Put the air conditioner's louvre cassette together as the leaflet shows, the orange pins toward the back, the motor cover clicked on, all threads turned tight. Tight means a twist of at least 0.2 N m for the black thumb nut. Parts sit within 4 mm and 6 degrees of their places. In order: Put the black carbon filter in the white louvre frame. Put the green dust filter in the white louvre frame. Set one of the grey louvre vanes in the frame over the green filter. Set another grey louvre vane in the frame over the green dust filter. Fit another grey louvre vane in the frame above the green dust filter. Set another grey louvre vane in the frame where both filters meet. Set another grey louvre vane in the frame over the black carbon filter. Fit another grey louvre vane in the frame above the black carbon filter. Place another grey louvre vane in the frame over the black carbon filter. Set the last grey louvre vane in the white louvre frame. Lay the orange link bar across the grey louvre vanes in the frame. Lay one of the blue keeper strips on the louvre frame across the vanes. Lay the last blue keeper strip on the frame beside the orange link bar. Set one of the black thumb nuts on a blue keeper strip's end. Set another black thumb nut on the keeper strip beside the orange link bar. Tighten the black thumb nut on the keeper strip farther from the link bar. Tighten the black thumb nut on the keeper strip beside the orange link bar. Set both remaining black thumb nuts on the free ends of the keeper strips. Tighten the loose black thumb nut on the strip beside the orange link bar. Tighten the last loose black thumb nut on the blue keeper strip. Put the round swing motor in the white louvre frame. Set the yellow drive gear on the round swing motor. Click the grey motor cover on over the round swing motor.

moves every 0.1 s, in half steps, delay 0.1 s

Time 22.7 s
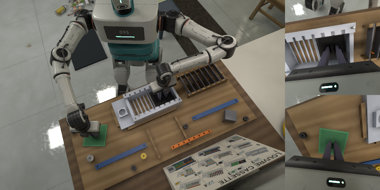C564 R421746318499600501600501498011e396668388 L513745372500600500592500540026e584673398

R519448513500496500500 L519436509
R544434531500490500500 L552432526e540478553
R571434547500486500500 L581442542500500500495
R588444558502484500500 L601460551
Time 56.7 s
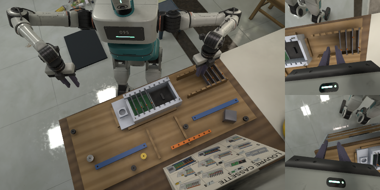C564 R393716379500600500600500503040e343649435 L569726397499600499592501540021e606684455

L533536514e493486546
L510528503
L502512500
hold
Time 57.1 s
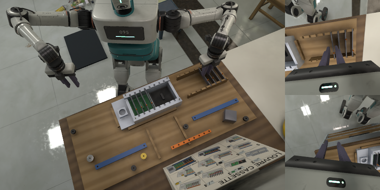C564 R393716379500600500600500503040e343649435 L575732400500600500592500540021e604684467

hold
L504504498
L506508496500502502500
L504516498
L500526500500500500500
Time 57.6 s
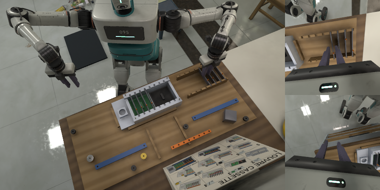C564 R393716379500600500600500503040e343649435 L576733400500600500592500540021e604684468

L498530500
L500528500
L500524500
L500518500500500500479
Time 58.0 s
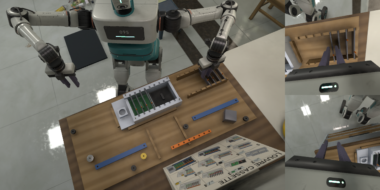C564 R393716379500600500600500503040e343649435 L576739400500600500592500539021e604683469

hold
hold
hold
hold
